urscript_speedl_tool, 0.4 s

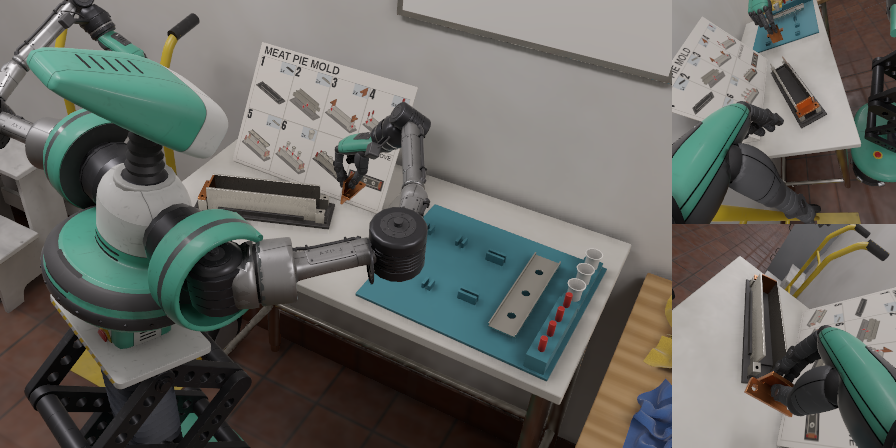R 42 964 1336, -10 99 4, -83 -10 55, 0, tips 15 38 124, 23 53 126, 6 53 125, -10 42 56, -22 42 51. L -457 876 1540, -5 97 -24, -98 0 21, 96, tips 15 12 123, 21 -106 124, 4 -106 125, -13 -107 122, -28 -104 102. Base. Camera 1105, 1 63 78, 100 -2 0

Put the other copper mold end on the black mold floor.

speedl(in_tool([-0.022, 0.144, 0.014, -0.02, 0.04, -0.69]), a=5) # right
rq_move(255) # right
set_thumb([0.000, 0.000, 0.000]) # right
set_index([0.000, 0.000, 0.000]) # right
set_middle([0.000, 0.000, 0.000]) # right
set_ring([0.000, 0.000, 0.000]) # right
set_little([0.000, 0.000, 0.000]) # right
speedl(in_tool([0.000, 0.000, 0.000, 0.00, 0.00, 0.00]), a=5) # left
rq_move(0) # left
set_thumb([0.000, 0.000, 0.000]) # left
set_index([0.000, 0.000, 0.000]) # left
set_middle([0.000, 0.000, 0.000]) # left
set_ring([0.000, 0.000, 0.000]) # left
set_little([0.000, 0.000, 0.000]) # left
set_base([0.000, 0.000, 0.000])
